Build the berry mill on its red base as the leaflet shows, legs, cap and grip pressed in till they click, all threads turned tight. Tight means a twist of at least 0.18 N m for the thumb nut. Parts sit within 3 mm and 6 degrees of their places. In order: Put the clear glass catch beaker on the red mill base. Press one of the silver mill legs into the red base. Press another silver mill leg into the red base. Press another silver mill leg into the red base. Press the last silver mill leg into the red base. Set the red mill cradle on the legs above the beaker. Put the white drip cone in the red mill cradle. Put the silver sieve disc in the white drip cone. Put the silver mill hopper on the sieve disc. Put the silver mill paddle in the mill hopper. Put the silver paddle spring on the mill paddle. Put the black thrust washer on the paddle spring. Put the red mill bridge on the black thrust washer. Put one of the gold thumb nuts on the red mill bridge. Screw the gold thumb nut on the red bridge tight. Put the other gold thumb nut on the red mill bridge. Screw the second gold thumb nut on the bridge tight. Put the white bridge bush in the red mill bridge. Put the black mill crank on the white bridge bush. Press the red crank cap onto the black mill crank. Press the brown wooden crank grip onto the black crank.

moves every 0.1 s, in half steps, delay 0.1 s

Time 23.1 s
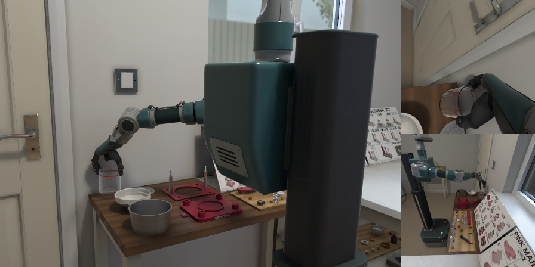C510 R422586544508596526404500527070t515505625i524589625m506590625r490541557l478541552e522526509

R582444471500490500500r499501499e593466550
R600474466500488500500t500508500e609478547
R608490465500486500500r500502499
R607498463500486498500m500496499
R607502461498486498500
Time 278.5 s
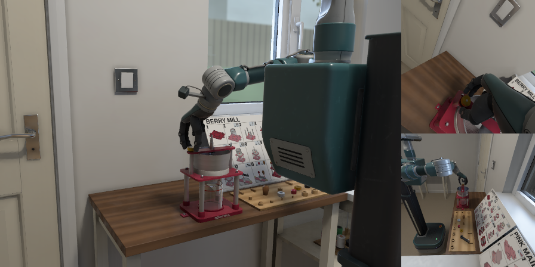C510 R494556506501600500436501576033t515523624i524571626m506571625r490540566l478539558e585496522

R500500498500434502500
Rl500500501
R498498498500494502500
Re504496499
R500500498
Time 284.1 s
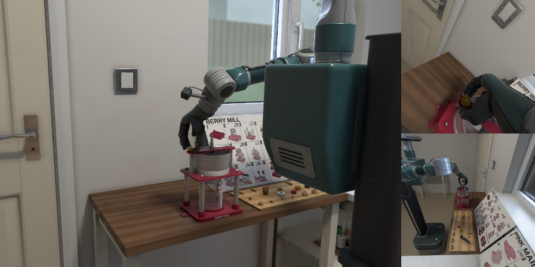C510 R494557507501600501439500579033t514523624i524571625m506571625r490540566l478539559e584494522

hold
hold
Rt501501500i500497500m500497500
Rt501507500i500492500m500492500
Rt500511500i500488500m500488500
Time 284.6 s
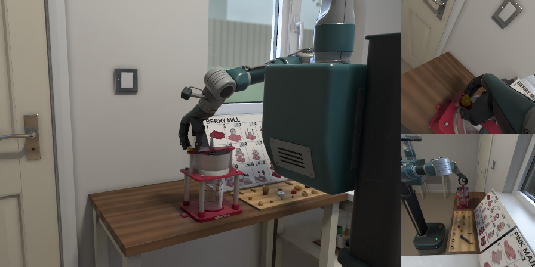C510 R494557506501600500439500579032t515523624i524570625m506569625r490540566l478539559e584494522

Rt500510501i500492500m500495500
Rt500502500i500499499m500498499
Rt501509497i499495498m500494497r500500499l501500499
Rt502520492i498489496m499488494r500500497l501500497
Rt503524491i498487496m499486494
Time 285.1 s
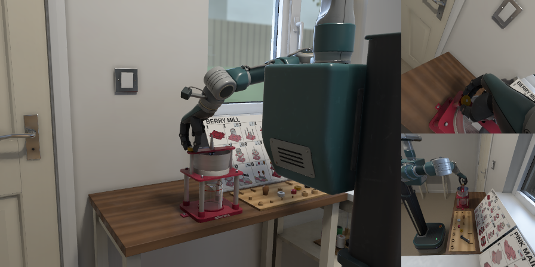C510 R494557507501600500439500579019t515530624i524564625m507565626r490540566l479539559e584494522

Rt502524491i498486496m499485494r500500497
Rt501519494i498488497m500487496r500500497l500500498
Rl500500498
Rm500488495r500500497l500501498
R499500496500504500500t502523491i497487495m500487494r500500497l501501498
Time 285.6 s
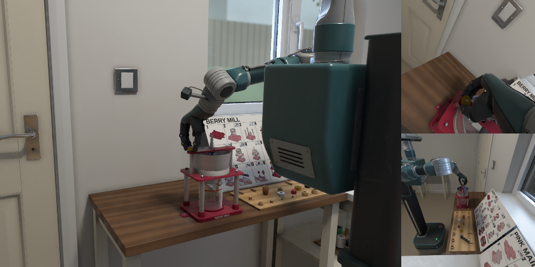C510 R494557507501600500439500579018t515530624i524562626m506563626r490540561l479540555e584494522

R499500496500526500500t502526490i497486495m499485494l500501498
R499500496500544500500t502523491i498488495m500487494r500501497l500501498
R497500496500536498500t502521493i498489496m499488495l500500498
R500500498500516498500l500501498
R500500498500504500500t506524491i497489496m499485494r499501499
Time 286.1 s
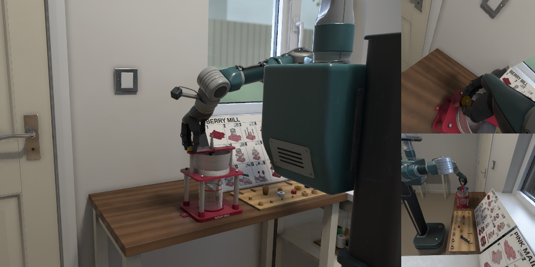C510 R494557506501600500458500591017t512530624i524561625m506564626r490541557l479541552e578494520

Rt507527489i497487495m500484493
Rt508529488i497486495r500501499
Rr500502499
hold
R499500496
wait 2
R499500496500524500500t508528489e476492492
R500500498500550500500
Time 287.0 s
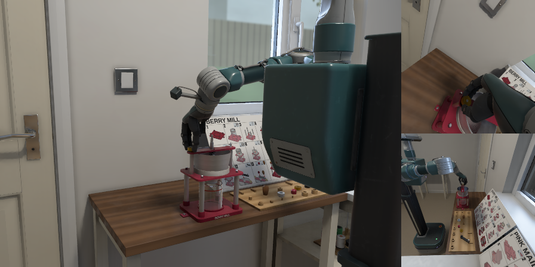C510 R494557507501600500459500591017t513531624i524561625m507564626r490543556l478542551e578494520

R497500496500564498500
R499500496500560498500
R499500496500540500500t510527489i498487495
R502500498500518500500
Rt514527489
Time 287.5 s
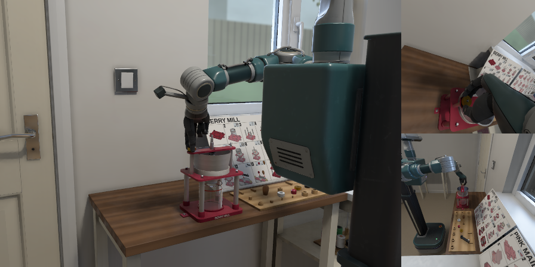C510 R494556507500600501501499600016t510531623i524560625m507565626r490543556l478542551e567493517

hold
hold
Rt507514496i498494498m499491497
Rt499500500i500499500m500500501
Rt499499500i500501500m500501500
R499500496t499499500i500501500m500502500
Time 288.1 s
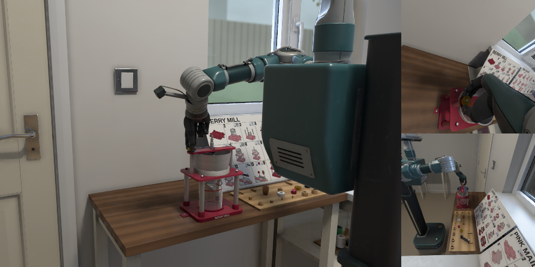C510 R494556507501600501501499600018t511530624i525561625m507565626r490543556l478542551e567494517

Rt500499500i500502500m500502500
Rt500498500i500502500m500503500
Rt502492500i500510500m500508500r500498504l500499503
Rt504493500i499511499m499508499r500499503
Ri498508500m499508499r500498507l501498506
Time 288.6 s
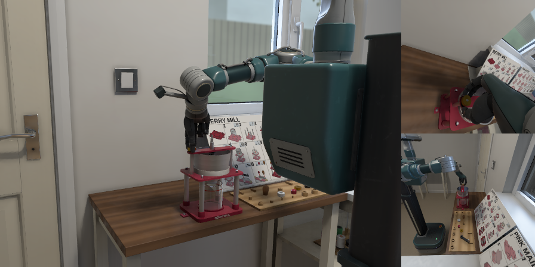C510 R494556506501600500502500600030t511525624i525568625m507570626r490542558l478541552e566494517

Rt503499500i499502500m499504499r500499504l500499503
Rm500499500r500500504l500500503
Ri500499500m500496500r500500502l500500502
R500480498r500500502
R502444500r500500502e512468496
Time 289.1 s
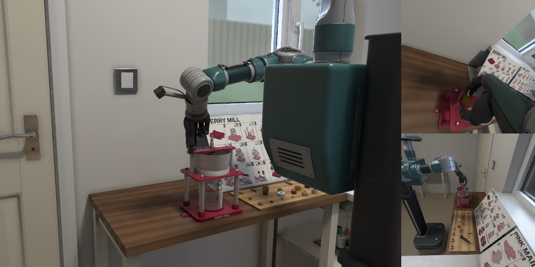C510 R494556506501600500502500600036t514522624i524572625m507573625r490541564l478540557e566494517

R518422509500498500500r500500502l500500501e532456499
R544424521500494500500r500499501e562460508
R570456535500492500500r500499501e588480518
R586494545500490500500
R593526548500490500500l501499501
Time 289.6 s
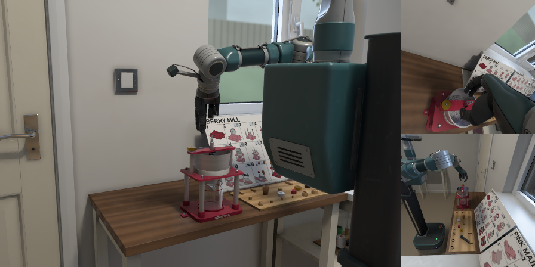C510 R504542512500600500498500600035t514522624i524572625m506572625r490540566l478540559e578486518

R593538548500490500500
R590540546502490500500e613530508
R590540544502490498500e615528500
R590540544500490498500e616532492
R590540546500490500500e619538483
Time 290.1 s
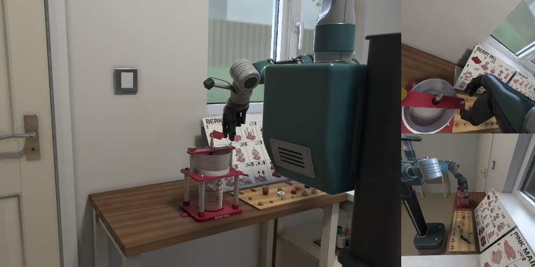C510 R527552525501600500489500599035t514522624i524572625m506572625r490540566l479539560e607492522

R591540548500490500500e622538475
R593540548500490500500e618540465
R590538546500490500500e608536456
R590540546502490500500
R590540546502490500500
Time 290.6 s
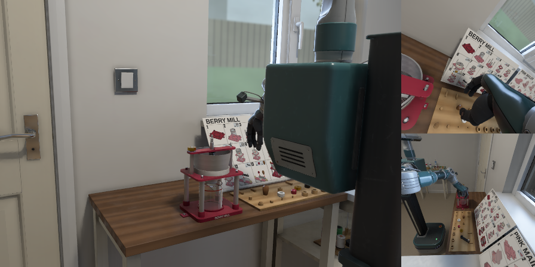C510 R551562537501600499480501598035t514522624i524572625m506572625r490540566l479539560e636501515

R592540546502490500500
R593540548500490500500
R593538548500492500500
R591540548500492500500
R590540546502490500500
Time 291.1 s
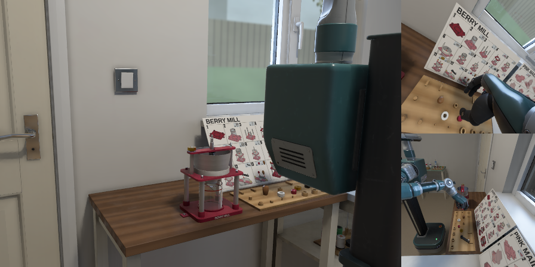C510 R574572550501600499471501596035t514522624i524572625m506572625r490540566l479539560e657510500

R586548545502490500500
R579560540502492500500
R562574531500494500500
R542582522500496500500
R522578511
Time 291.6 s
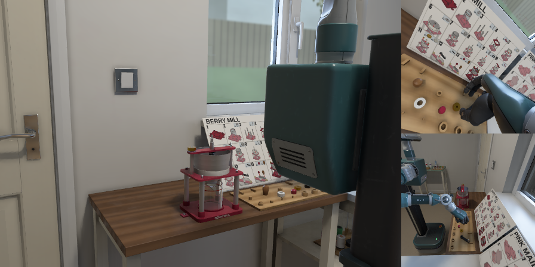C510 R593588560501600499464501593035t514522624i524572625m506572625r490540566l479539560e666515490

R508566501e488502516
R502544498e490500514
R499520496e495500509
Re498502502
hold
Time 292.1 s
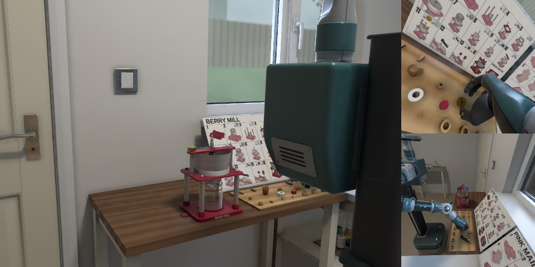C510 R595600561501600499464501593035t514522624i524572625m506572625r490540566l479539560e664515493

hold
R498500498
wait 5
R500498498
R500496498
hold
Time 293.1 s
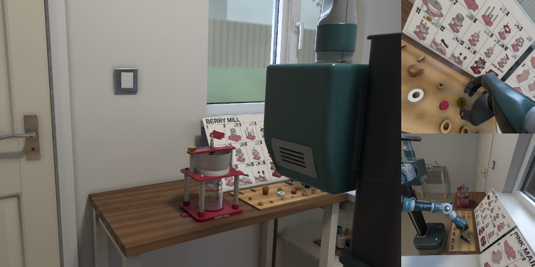C510 R595600561501600499464501593035t514522624i524572625m506572625r490540566l479539560e664515493

hold
hold
R498512498
R498524498502498502500
R499530496
R499524496
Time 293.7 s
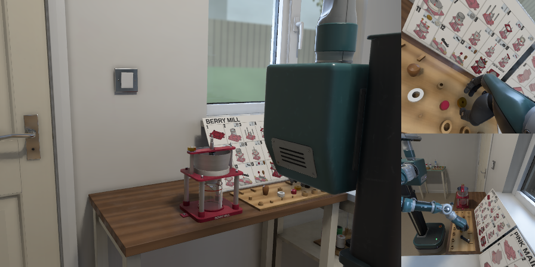C510 R595602561501600500463500593035t514522624i524572625m506572625r490540566l479539560e663516494

R499514496
hold
hold
hold
Rt501504500i500496500m500496500
R500498498
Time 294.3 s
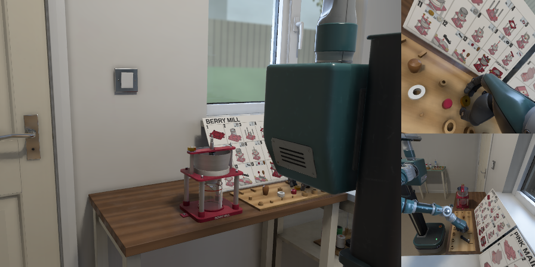C510 R595606561500600500463500593035t514522624i524572625m506572625r490540566l479539560e662516494

Ri500496500m500496500
Rt500503500i500496500m500496500
Ri500496500m500496500
Rt500503500i500496500m500496500
Rt500503500i500495500m500496500
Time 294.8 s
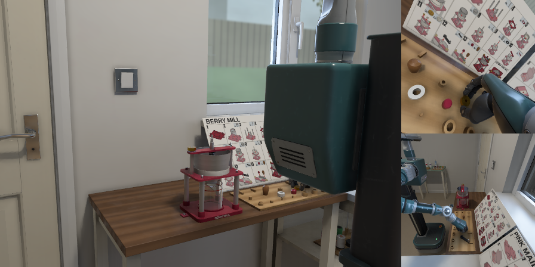C510 R595606561500600500463500593024t515527624i524565625m506565625r490540566l479539560e662516494

Rm500496500
Rt500499500i499500500m500501500
Rt500505499i499499499m500499499r500500499l500500499
Rt501511497i499496498m500496498r500500497l500500498
Rt501515496i499494498m499494498l501500497
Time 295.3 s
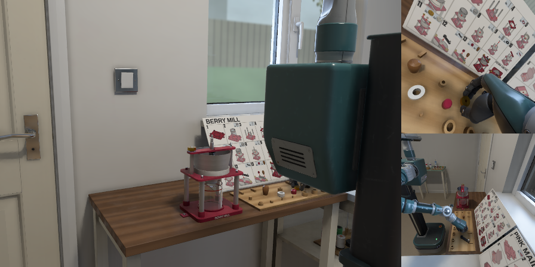C510 R595606561500600500463500593021t515528624i523564625m506564625r490540566l479539559e662516494

Rt501513497m499494498r500500497
Ri499493499m500493498r500500497l501501497
Ri499493498r500500497
Rr500500497l500500498
Rr500500497l500500498
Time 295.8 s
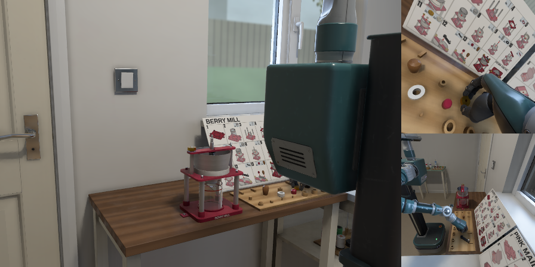C510 R595606561500600500463500593019t515529624i524563625m507563625r490540561l479540555e662516494

hold
R491486493500496500500r500501497l500501498
R480466487500490500500
R460446478500480500500
R444438466500468500500r499501499l500501499
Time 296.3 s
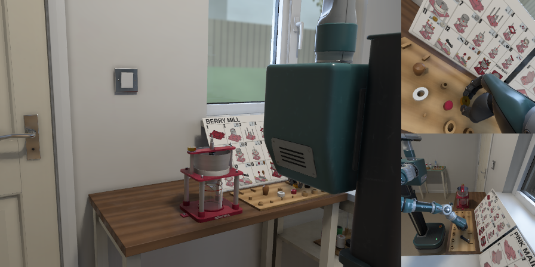C510 R593602560500600500459500591019t515529624i524562625m507563625r490541557l479540552e663516494

R431436460500462500500
R429438459500460500500
R427436459500460500500r500502499l500501499
R427436459500460500500
R427436459500460500500
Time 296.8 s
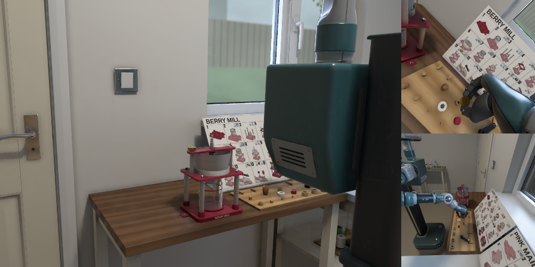C510 R576586551500600500432500573019t515529624i524562625m507563625r490542556l478542551e662514494

R429436459500460500500
R429436459500458500500e470472527
R429436459500460500500
R427436459500460500500
R427438459498460500500
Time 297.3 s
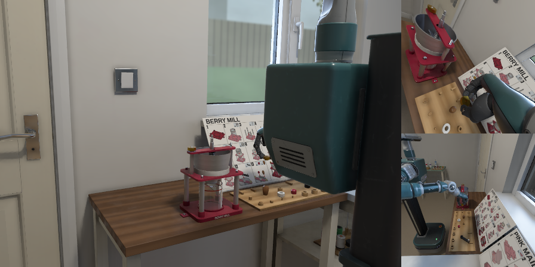C510 R558570541500600501411500545019t515529624i524562625m507563625r490543556l478542551e656509501

R429436459498460500500
R429436459500460500500
R429436459500460500500e448466533
R429436459500460500500
R429440459500460500500t502513496i499495499
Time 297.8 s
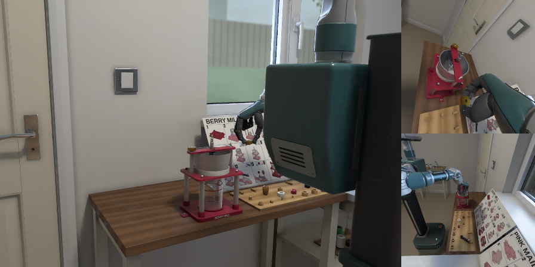C510 R540554531501600500401501511019t515529624i524562625m507563625r490543556l478542551e644502510

R429450459500460500500
R442476467498468500500
R466514479498482500500
R488532490500492500500
hold
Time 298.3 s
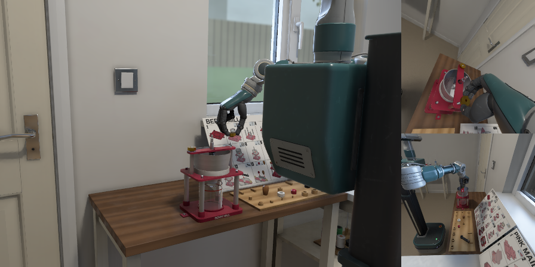C510 R526549524501600500401501485019t516530624i524563625m507563625r490543556l478542551e630498517

R499504496
hold
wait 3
Rt500512497i499493498
hold
hold
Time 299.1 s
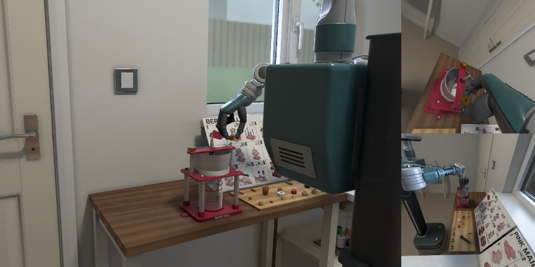C510 R526551524501600500401501484019t516530624i524563625m507563625r490543556l478542551e630499517

R498504498498502502500
R496510501499502504500
hold
hold
R500502498
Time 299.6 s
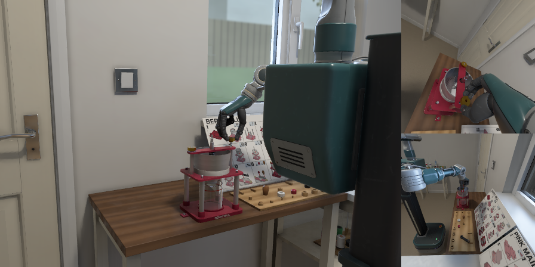C510 R526552525499600499401499485019t515529624i524563625m507563625r490543556l478542551e630500517

R499506496
R499508496
R499508496
hold
hold
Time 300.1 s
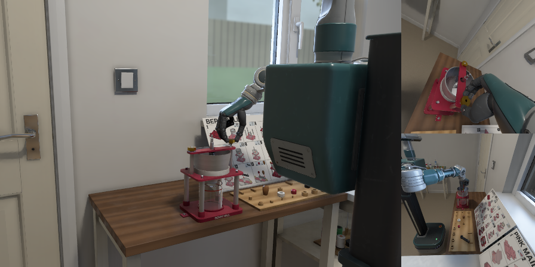C510 R526554525499600500401499485019t515529624i524563625m507563625r490543556l478542551e630501517

hold
R500502498e498498500
R500506498e498500500
R498508498
R497508496500504500500
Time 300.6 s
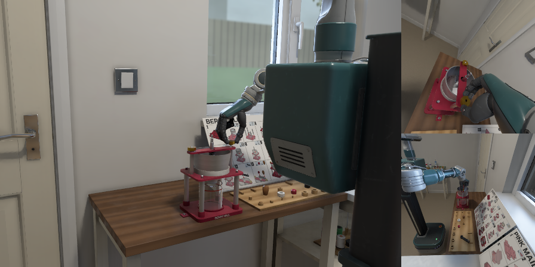C510 R526555525499600499401499485019t515529624i524563625m507563625r490543556l478542551e630500517

R499504496500528500500e509478493
R499502496500556500500
R499500496502572500500t502513496i500495498m499494497
R499502496500576500500
R499502496500578500500e488492502
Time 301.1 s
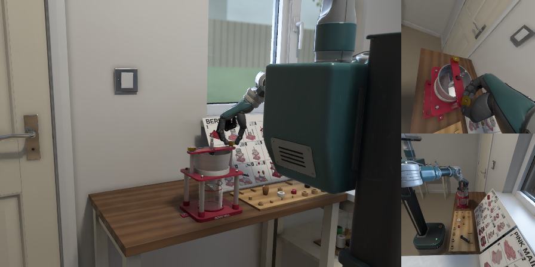C510 R526555525499600501403499523018t514529624i524562625m506563625r490543556l478542551e632495516

R499500496500580500500
R497500496500588500500
R497500496500596500500
R497500494502606500500
R495500495502612498500e386472520
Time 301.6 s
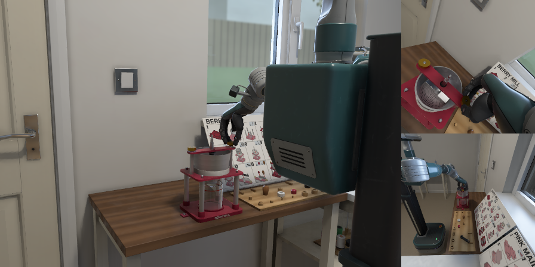C510 R526555525499600501445498583018t514530624i525563625m506563625r490543556l478542551e623492518

R495500497500616498500
R497500496500618498500t504512497i498495499e378484507
R497502494500618498500e382482497
R497502492499618496500e385452478
R497502492500590498500e417448473
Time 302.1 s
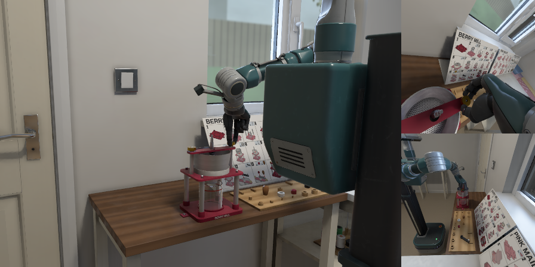C510 R526555525501600503541497591018t515530624i524563625m506563625r490543556l478542551e595487521

R497500494500546498500e457468483
hold
Rt502510497i499492498
hold
R497502494498500500500t501508498i499495498m500495498
R497502496496500503500t500502500i499499500m500499500
